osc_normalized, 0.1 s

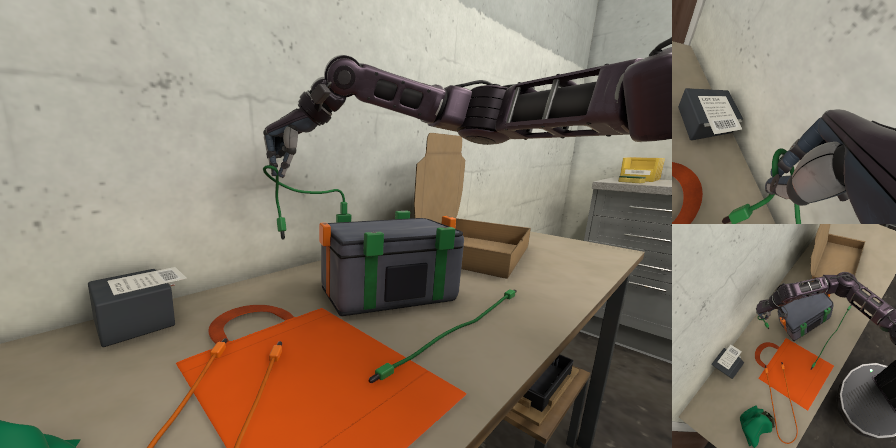R 504 -545 271, 13 0 -99, 88 -46 12, 0, tips 12 31 105, 14 44 106, 5 38 53, -9 36 47, -18 35 43. Base. Camera 510 89 314, -18 -96 -22, -98 18 1

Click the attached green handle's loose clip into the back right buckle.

[0.004, 0.000, -0.008, 0.005, 0.004, -0.006, 1.00, 0.000, 0.000, 0.000, 0.000, 0.000, 0.000, 0.000, 0.000, 0.000, 0.000, 0.000, 0.000, 0.000, 0.000, 0.000, 0.000, 0.000, 0.000]
